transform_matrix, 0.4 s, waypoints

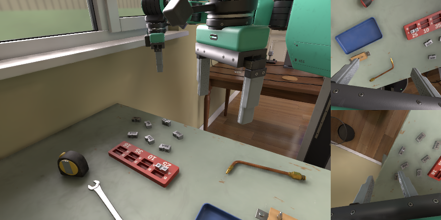R 642 -258 1011, -1 3 -100, 36 93 3, 52. L 674 162 1051, 0 0 -100, 0 -100 0, 110. Camera 866 408 1192, -30 -84 -46, -93 36 -5
right matrix: -0.934 0.357 -0.008 0.642 0.357 0.934 0.030 -0.258 0.019 0.025 -0.999 1.011; gripper: 0.052
left matrix: 1.000 0.001 -0.002 0.674 0.001 -1.000 0.001 0.162 -0.002 -0.001 -1.000 1.051; gripper: 0.110

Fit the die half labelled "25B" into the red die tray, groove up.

right matrix: -0.696 0.718 0.009 0.647 0.717 0.694 0.064 -0.242 0.040 0.051 -0.998 0.983
left matrix: 1.000 0.001 -0.001 0.674 0.001 -1.000 0.000 0.162 -0.001 0.000 -1.000 1.051
